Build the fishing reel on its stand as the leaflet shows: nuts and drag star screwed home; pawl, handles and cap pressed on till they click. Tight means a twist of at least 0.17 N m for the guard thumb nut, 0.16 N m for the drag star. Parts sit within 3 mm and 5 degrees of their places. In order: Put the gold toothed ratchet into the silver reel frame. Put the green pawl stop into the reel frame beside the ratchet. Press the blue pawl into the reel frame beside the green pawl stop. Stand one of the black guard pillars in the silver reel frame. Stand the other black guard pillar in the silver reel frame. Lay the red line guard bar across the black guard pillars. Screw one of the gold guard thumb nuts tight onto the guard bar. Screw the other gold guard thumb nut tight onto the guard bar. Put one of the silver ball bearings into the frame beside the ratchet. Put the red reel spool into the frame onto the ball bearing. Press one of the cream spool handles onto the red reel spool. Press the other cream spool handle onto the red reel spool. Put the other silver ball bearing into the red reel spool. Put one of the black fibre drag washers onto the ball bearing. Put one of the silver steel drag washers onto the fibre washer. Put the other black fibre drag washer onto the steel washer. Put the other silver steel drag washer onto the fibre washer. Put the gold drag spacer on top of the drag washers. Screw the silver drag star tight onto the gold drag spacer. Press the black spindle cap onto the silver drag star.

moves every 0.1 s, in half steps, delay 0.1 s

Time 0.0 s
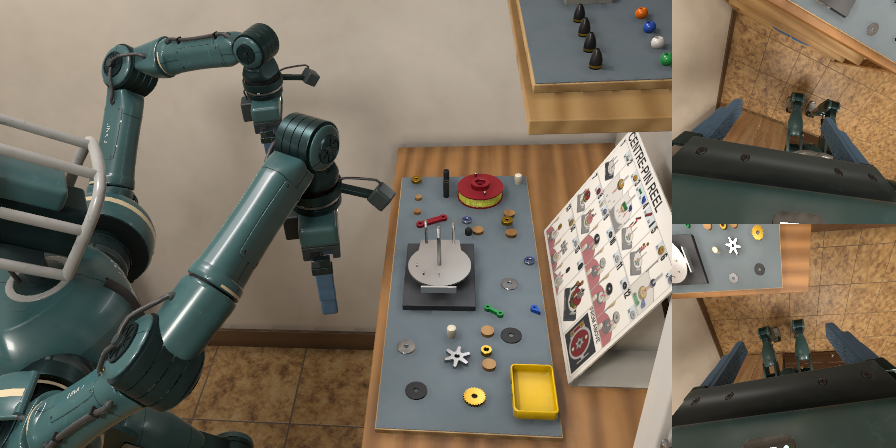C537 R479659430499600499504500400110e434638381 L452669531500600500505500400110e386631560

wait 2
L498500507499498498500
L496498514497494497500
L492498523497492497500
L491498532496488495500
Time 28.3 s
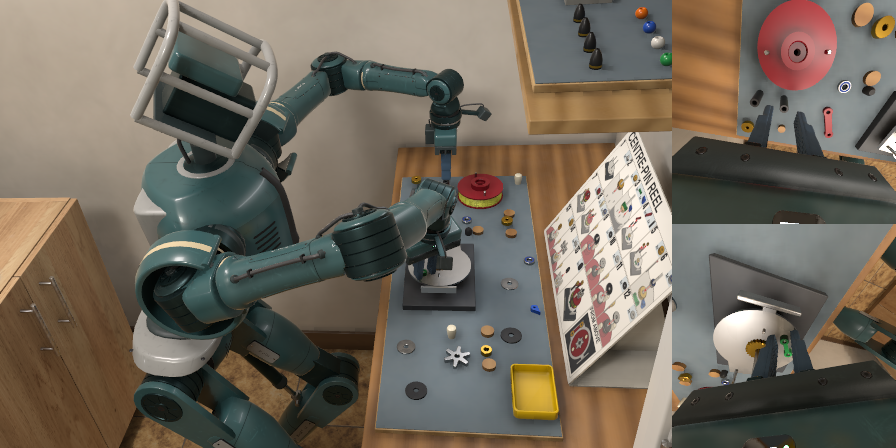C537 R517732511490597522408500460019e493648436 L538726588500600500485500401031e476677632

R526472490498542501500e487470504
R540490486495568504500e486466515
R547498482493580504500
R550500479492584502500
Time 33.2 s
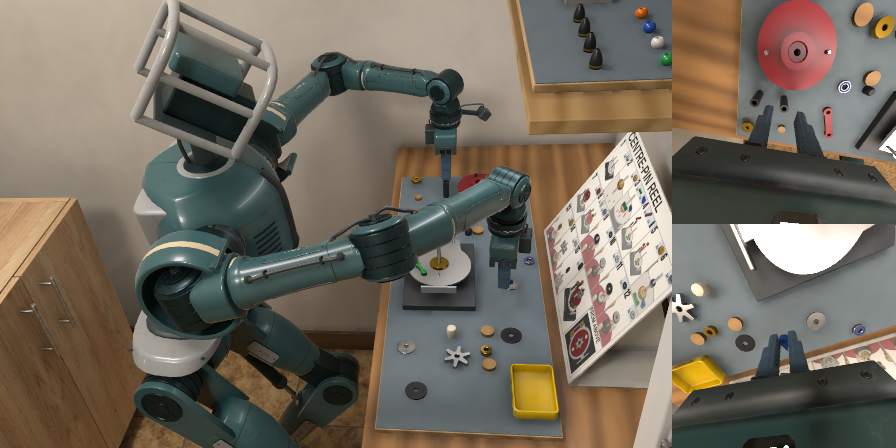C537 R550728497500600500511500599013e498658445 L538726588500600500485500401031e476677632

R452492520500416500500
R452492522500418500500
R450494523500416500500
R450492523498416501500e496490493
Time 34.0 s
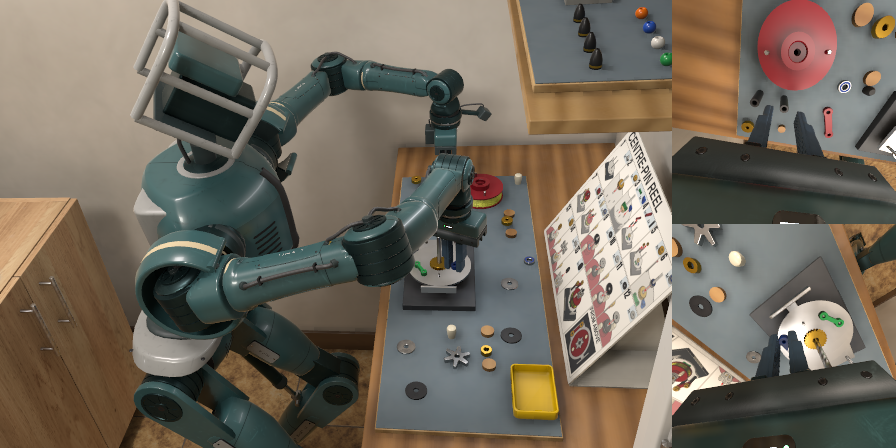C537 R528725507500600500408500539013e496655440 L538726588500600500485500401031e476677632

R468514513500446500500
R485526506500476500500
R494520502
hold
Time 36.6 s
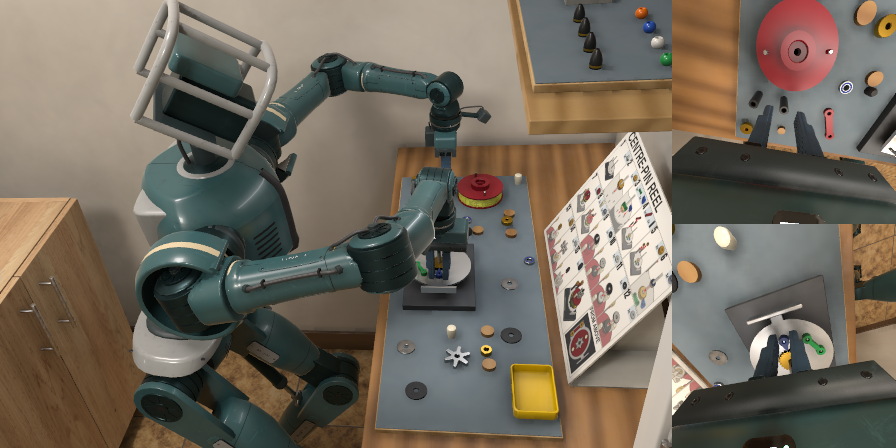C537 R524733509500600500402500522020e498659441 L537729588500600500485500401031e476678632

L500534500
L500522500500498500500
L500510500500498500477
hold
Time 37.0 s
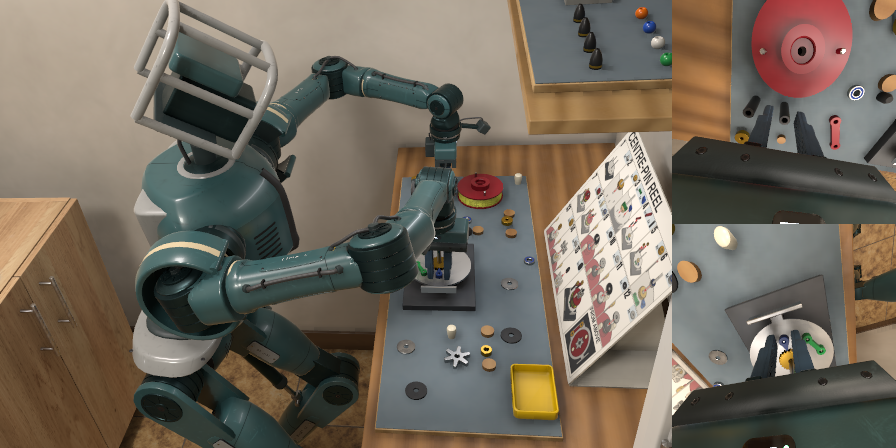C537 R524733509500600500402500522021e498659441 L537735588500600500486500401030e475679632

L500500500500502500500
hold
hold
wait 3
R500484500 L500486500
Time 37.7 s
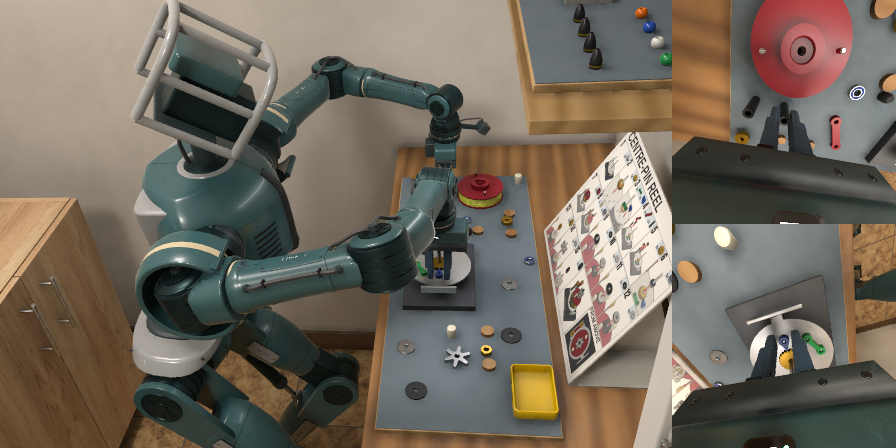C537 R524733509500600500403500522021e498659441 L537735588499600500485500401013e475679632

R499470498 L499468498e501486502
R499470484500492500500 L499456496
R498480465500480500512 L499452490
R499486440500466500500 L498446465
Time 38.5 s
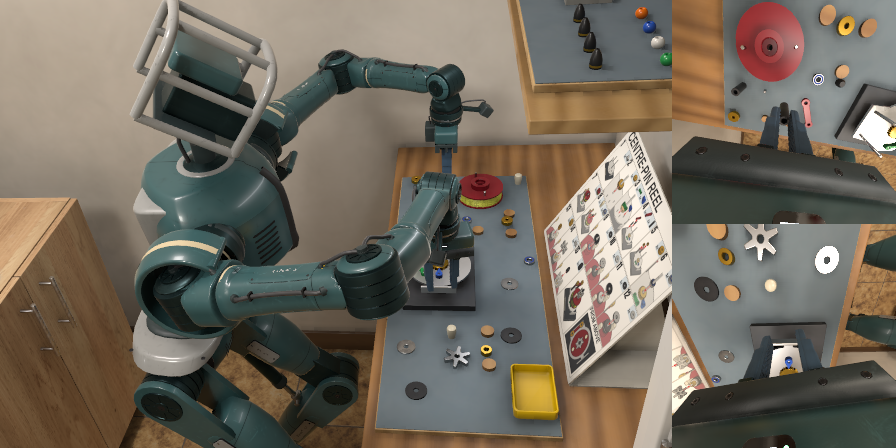C537 R523725491500600500401500489033e493656424 L537718576500600500485500401013e482675628

R496490407498448501500e460500428 L493476406
R498490407500448500500e454500428 L493476406
R498490407498448501500 L493478406498502501500
R496490407498450501500 L494478408
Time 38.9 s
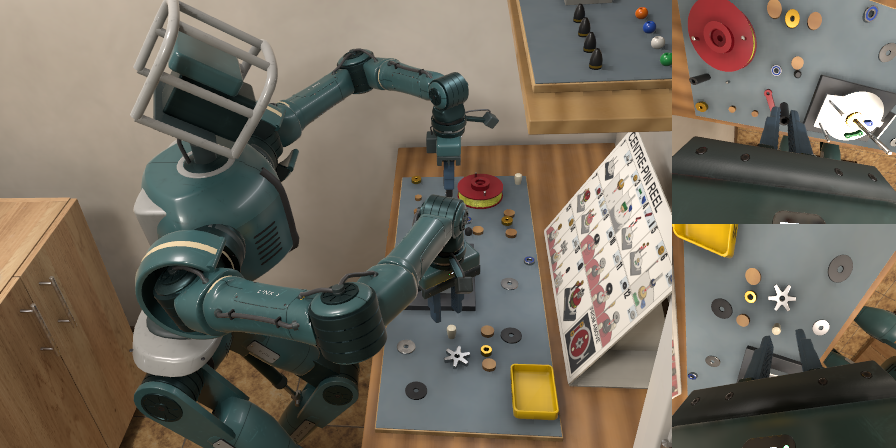C537 R523723470500600501413501451033e484657407 L535712555500600501485500401013e494670617

R498490415500452500500 L493478412
R497500434498464501500 L494488431
R498506459498478501500 L498500457
R501506481498488501500 L499504482
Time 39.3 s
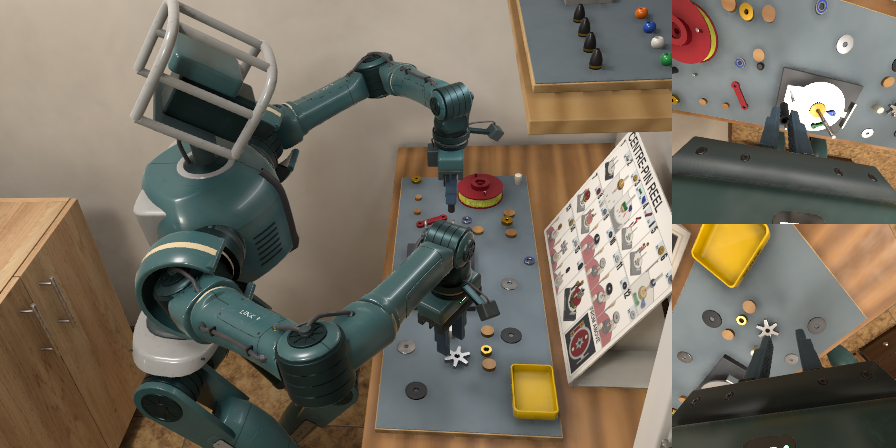C537 R522722452500600500435500424033e474660395 L533708536500600500484500401013e503668605

R501502496
L500500500
hold
hold
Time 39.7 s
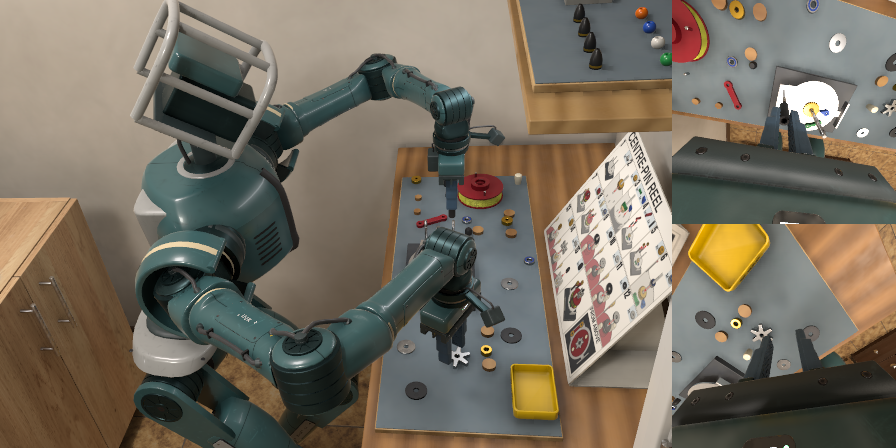C537 R522722450500600500439500421033e473661394 L533709534500600500484500401013e504668603

hold
L500500500
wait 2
L502502499
L502506499
L504510499
L502512501
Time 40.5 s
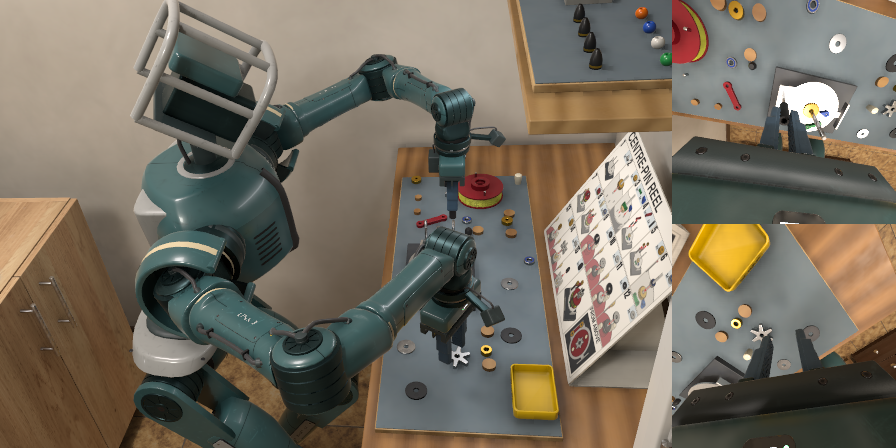C537 R522722450500600500439500421033e473661394 L534710534500600500484500401013e504669603

L501512502
L500510500
L500510500
hold
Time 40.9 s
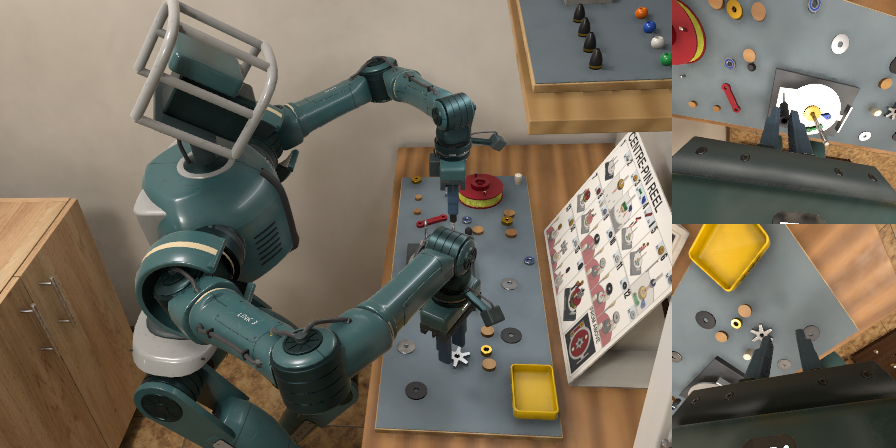C537 R522722450500600500439500421033e473661394 L534712534500600500484500401013e504670603

hold
hold
L500518500
L500538500e499512504
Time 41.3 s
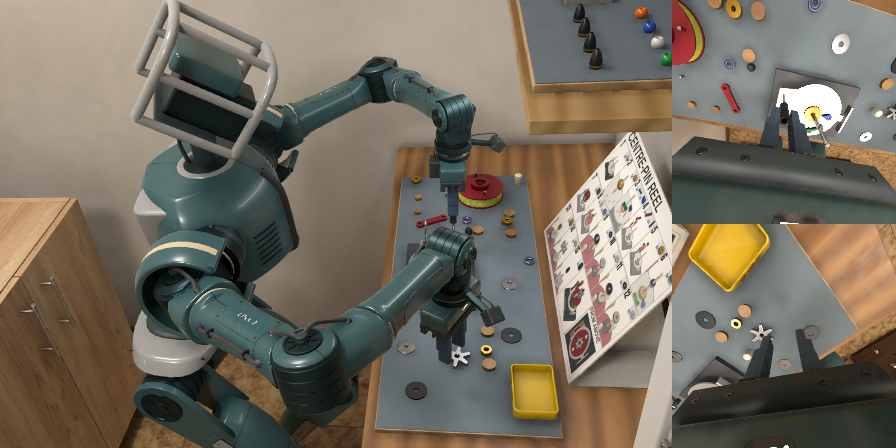C537 R522722450500600500439500421033e473661394 L534714534500600500484500401013e504671603

L500550500e499516504
L500552500e499520504
L500538500e500512500
Re498498499 L501524502502500499515e500508500
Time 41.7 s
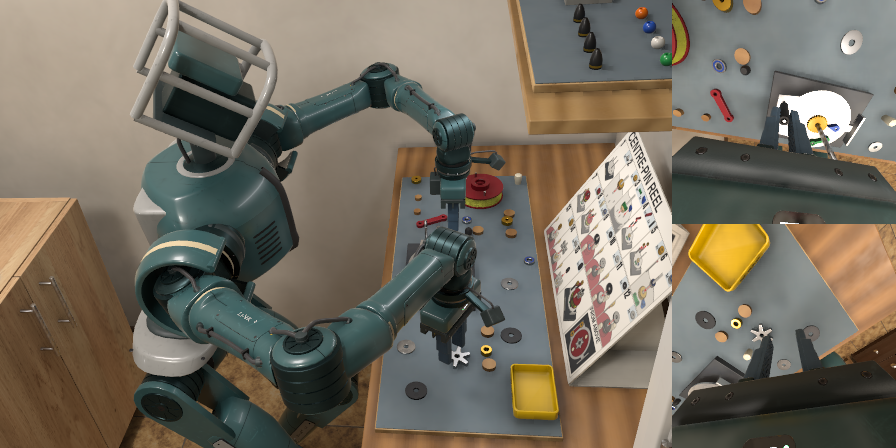C537 R522722450500600500439500421033e473661394 L534724534500600500484500401013e504674604

L501510502500500500509
L500504500500500500500
hold
hold
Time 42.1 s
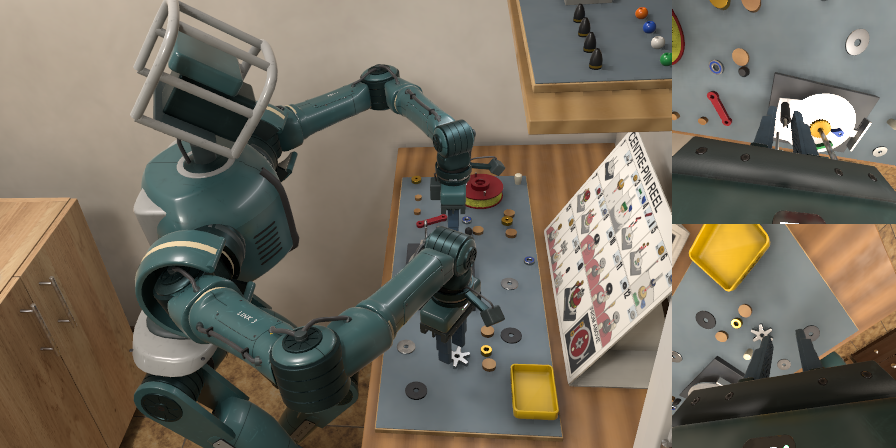C537 R522722450500600500439500421033e473660394 L534726534500600500484500401022e504675604

hold
L500474500
L501446502
L500424515
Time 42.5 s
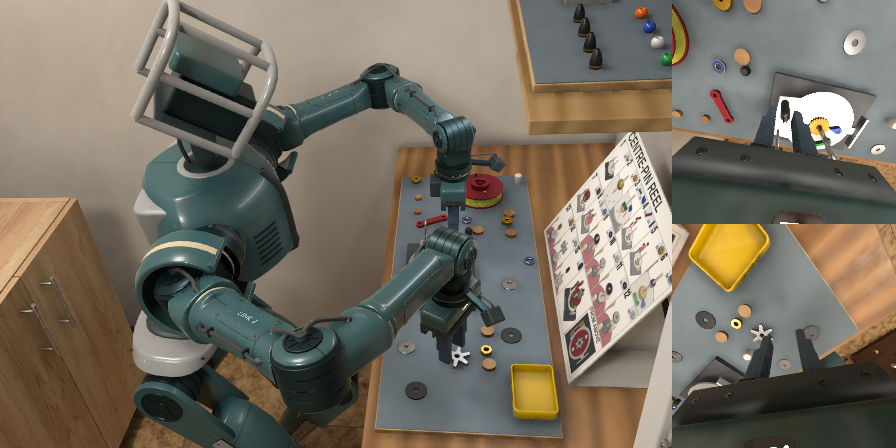C537 R522722450500600500439500421033e473660394 L534722534500600500484500401022e504674604

L501420533500500500508
L506452563
L508494591e457504560
L508522604e446512570
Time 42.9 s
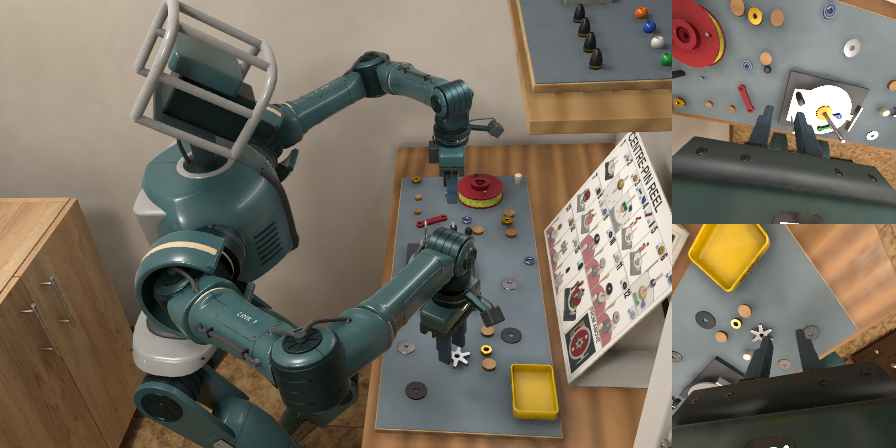C537 R522722450500600500439500421033e473660394 L535710547500600500484500401030e498670612

L509528602e447516561
L509530602e445518556
L509530602e446514549
L509530604
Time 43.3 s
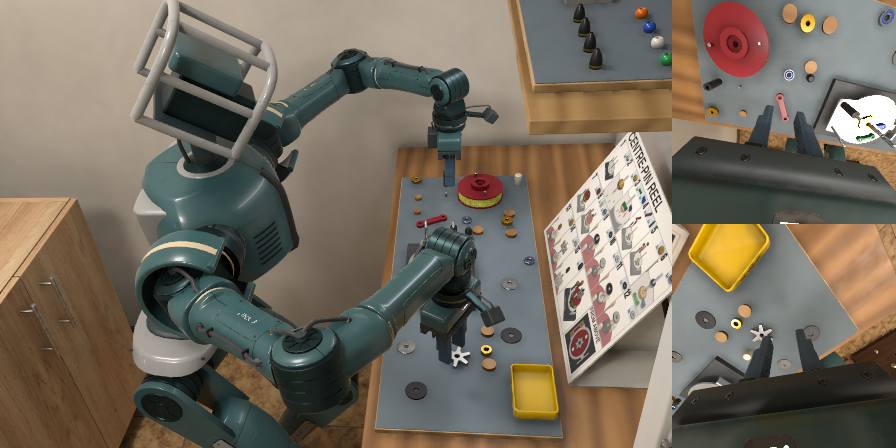C537 R522722450500600500439500421033e473660394 L537715567500600500484500401030e489672622

L509528604
L506530600500498500500
L507528596
L507526575
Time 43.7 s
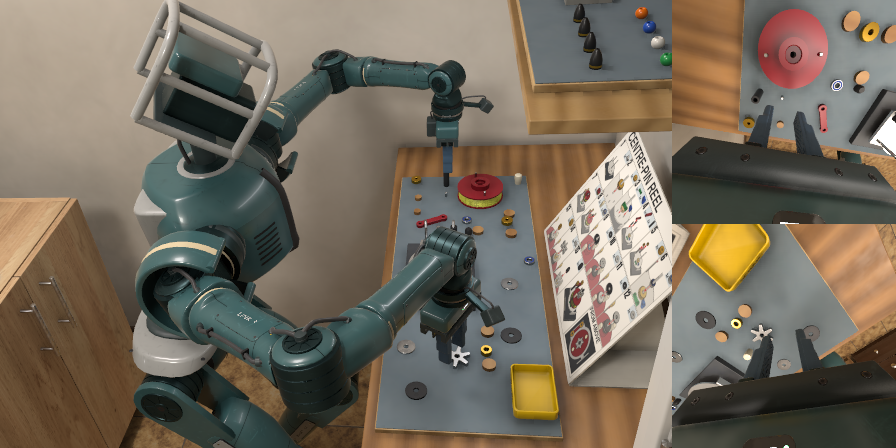C537 R522722450500600500439500421033e473660394 L539722590499600499485499401030e477676631

L504524549
L501516525
hold
hold
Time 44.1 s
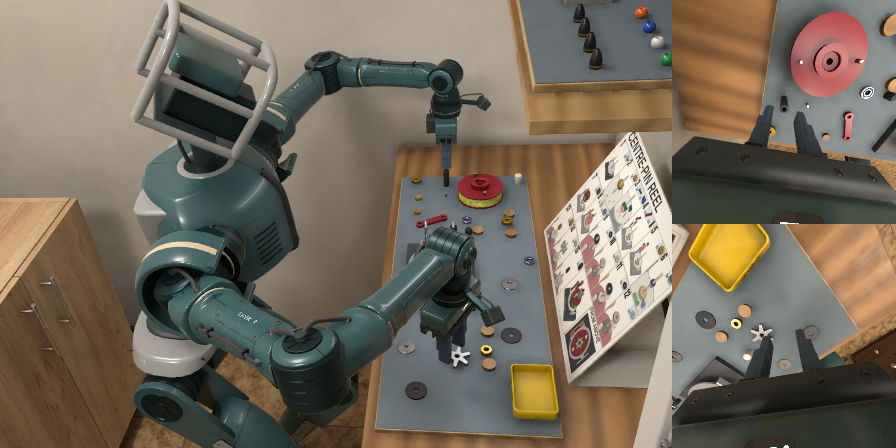C537 R522722450500600500439500421033e473660394 L539726599500600500485499401030e472677634

hold
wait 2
L499516498
L498532499
L498538499
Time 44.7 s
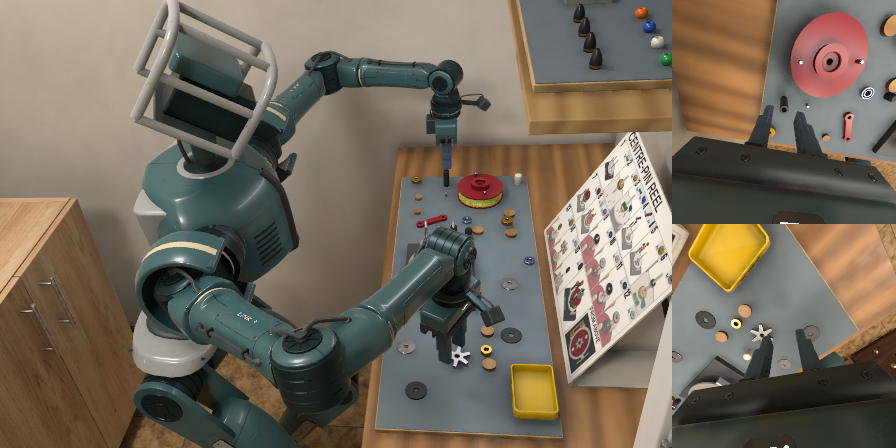C537 R522722450500600500439500421033e473660394 L539728599500600500485500401030e472678634

L498534501
L500524500
L500512500500498500478
hold
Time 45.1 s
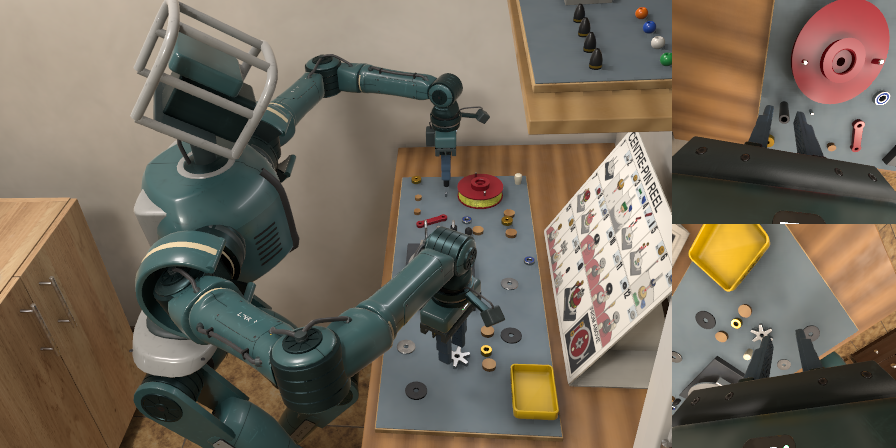C537 R522722450500600500439500421033e473660394 L539735599499600500485500401030e472679634

L500500500500502500500
hold
hold
hold
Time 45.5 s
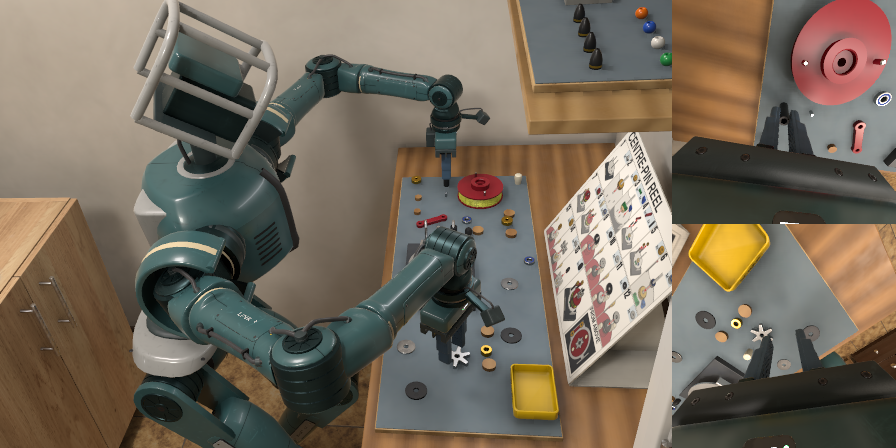C537 R522722450500600500439500421033e473660394 L539735599499600500485500401013e472679634

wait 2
L500484500
L499468498
L498458494
L496454487
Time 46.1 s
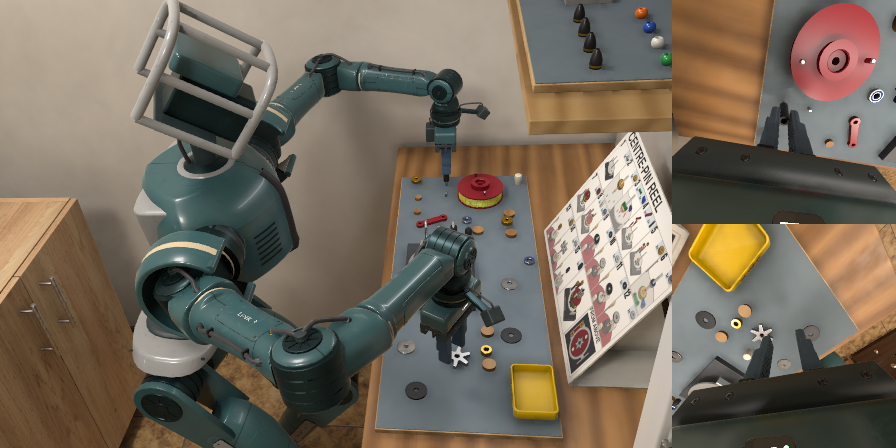C537 R522722450500600500439500421033e473660394 L539729598500600500485500401013e472678634

L488456460e508484493
L480460433
L476466417
L474474412
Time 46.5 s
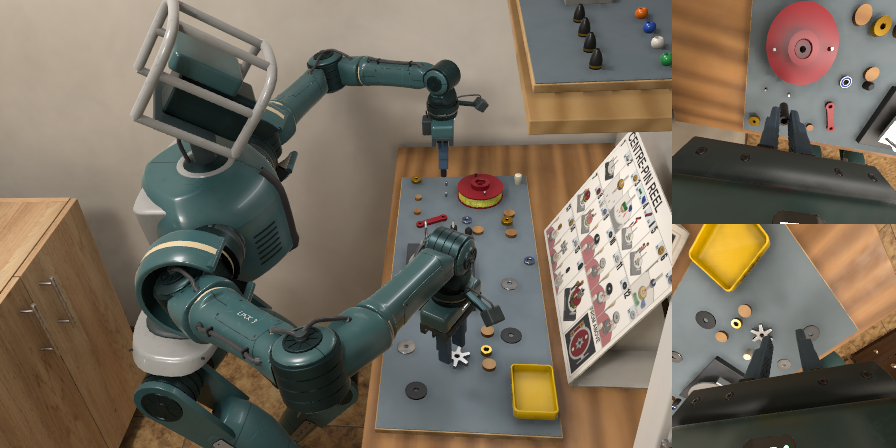C537 R522722450500600500439500421033e473660394 L536721588500600500485500401013e474676633

L474476410
L474478412
L474478412e541482469
L472476410
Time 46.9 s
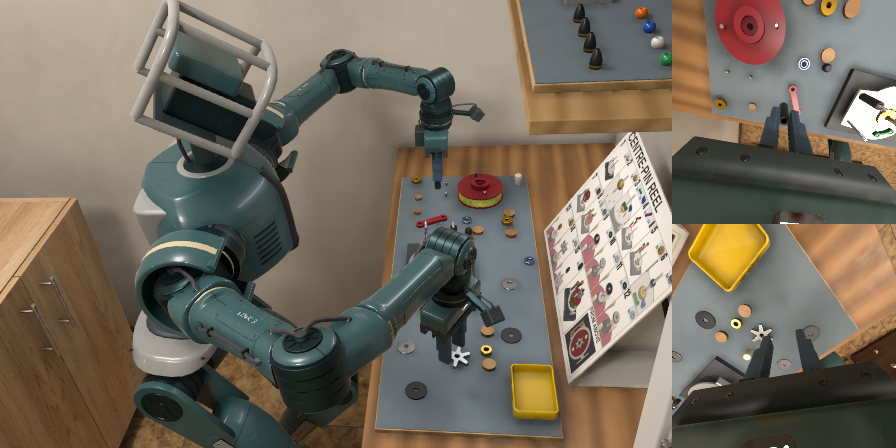C537 R522722450500600500439499421033e473660394 L529715566500600500485500401013e485673626

L474476410
L474478412
L474476412
L476478417
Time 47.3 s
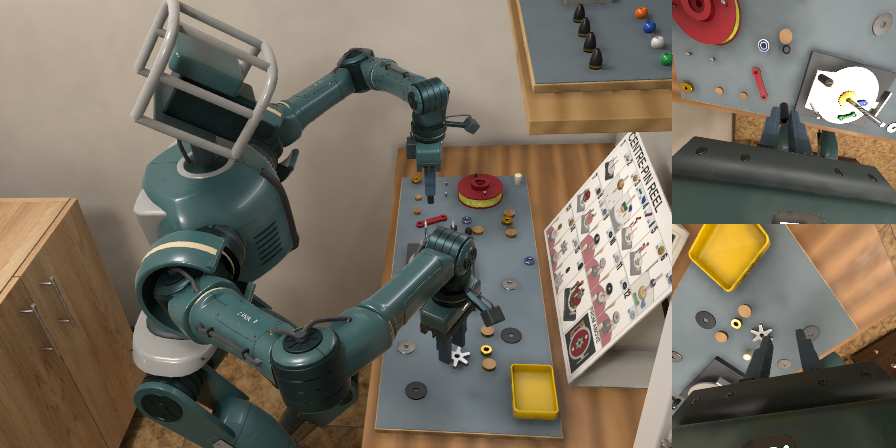C537 R522722450500600500439500421033e473660394 L524710548500600500485500401013e493670618

L481490437
L488500460
L494502481
hold
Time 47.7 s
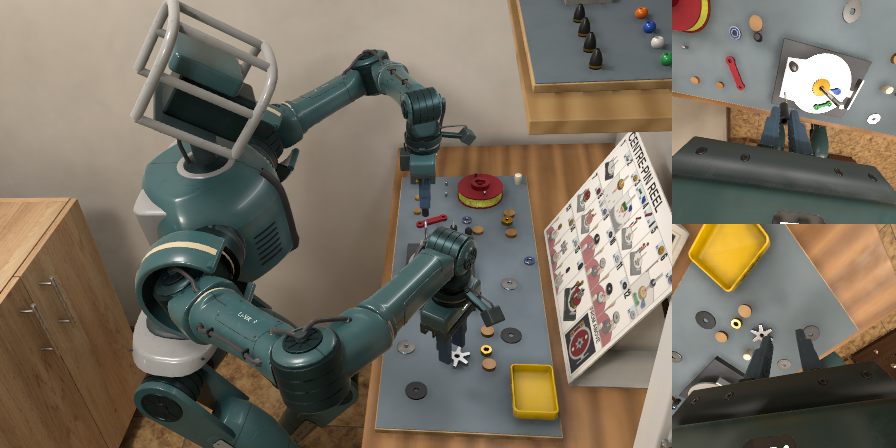C537 R522722450500600500439500421033e473660394 L520708536500600500485500401013e500668609

hold
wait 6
L500502500
L499508498
L499512498
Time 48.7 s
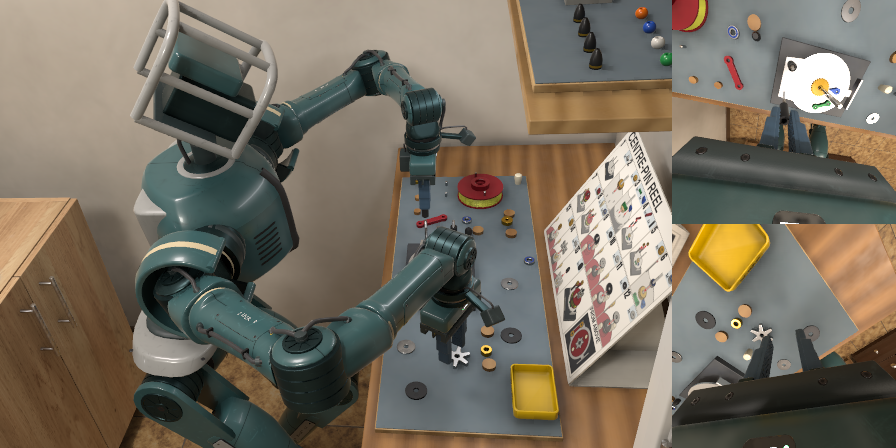C537 R522722450500600500439500421033e473660394 L520709536500600500485500401013e501668608

L500512500
L502510499
L500510500
L500510500
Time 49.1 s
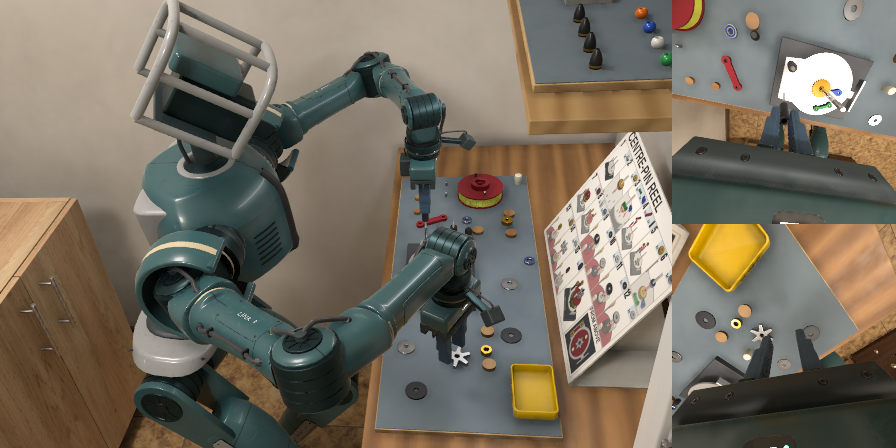C537 R522722450500600500439500421033e473660394 L520711536500600500485500401013e501669608

hold
L500502500
hold
hold
L500520500e499502502
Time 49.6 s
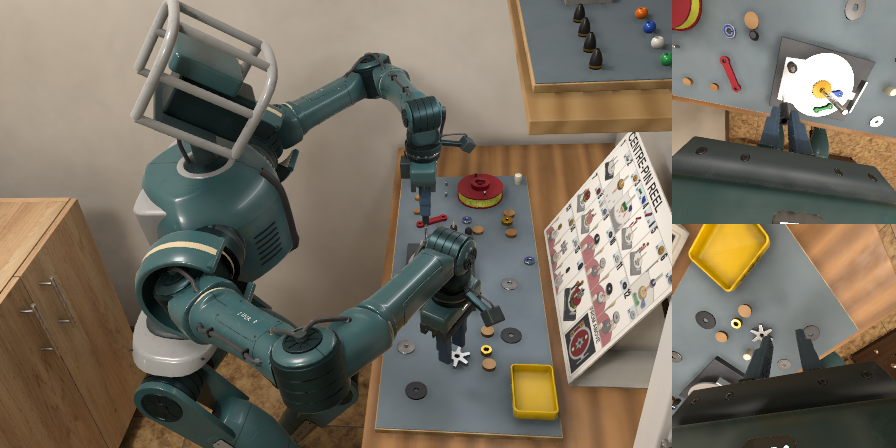C537 R522722450500600500439500421033e473660394 L520712536500600500485500401013e501670608

L500540500e499508502
L501550502
L501550502
L500538500
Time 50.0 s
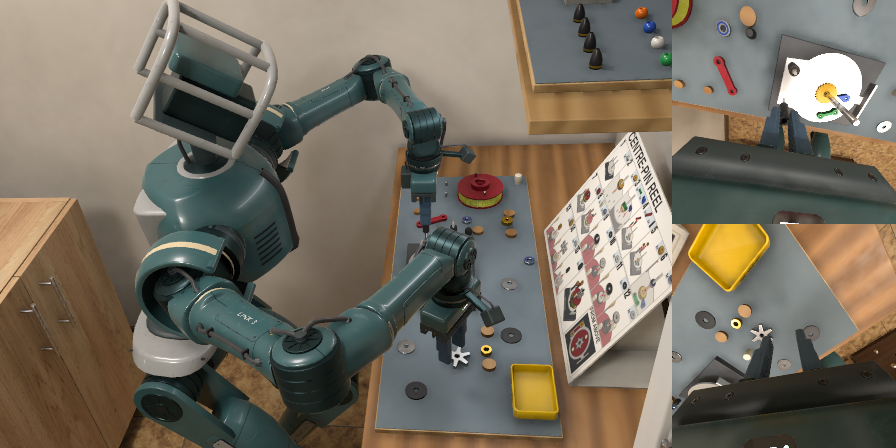C537 R522722450500600500439500421033e473660394 L520721536500600500485500401013e501673609

L500522500500500500515
L500510500500500500509
L500504500
hold
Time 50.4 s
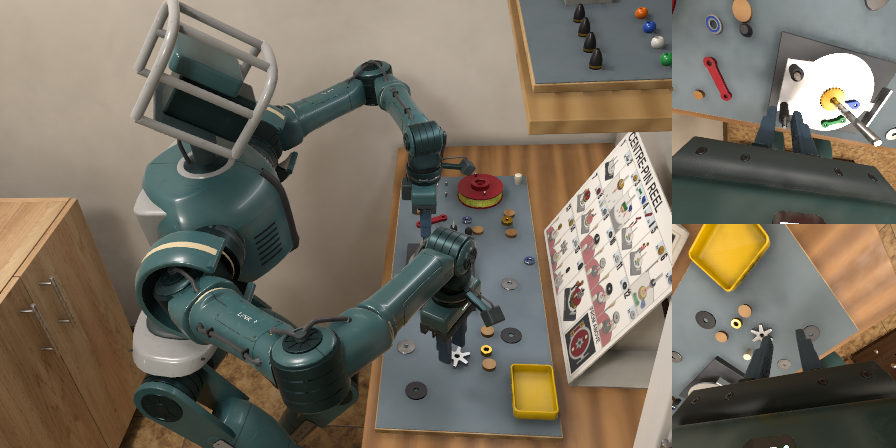C537 R522722450500600500439500421033e473660394 L520726536500600500485500401022e501674609

hold
hold
L500480500
L501456502
L502432508
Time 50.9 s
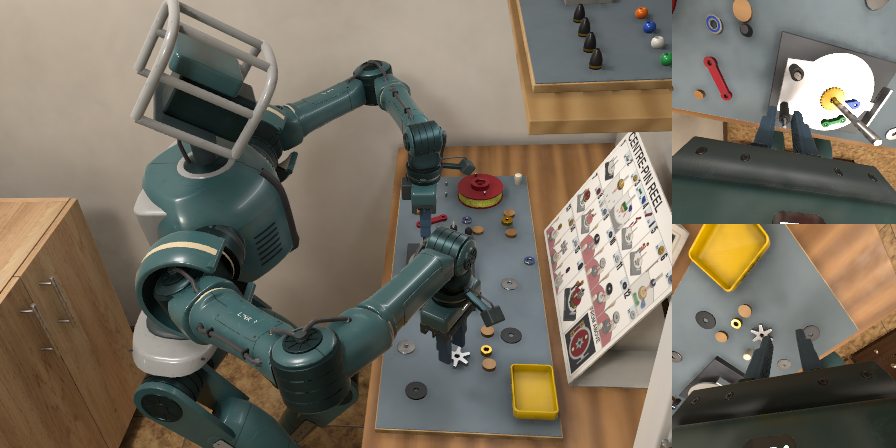C537 R522722450500600500439500421033e473660394 L520723536500600500485500401022e500673609

L503428518500496500508
L508468541500478500500
L515520564500460500500
L516550575501456502500
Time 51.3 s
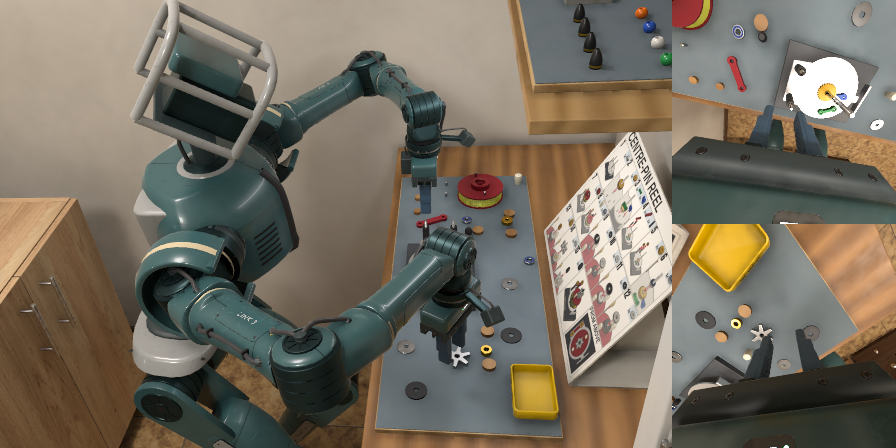C537 R522722450500600500439500421033e473660394 L522713543500600500496500400030e496671615

L515560573502460501500
L514562569502464499500e455518545
L513560565500466500500
L510548549500474500500
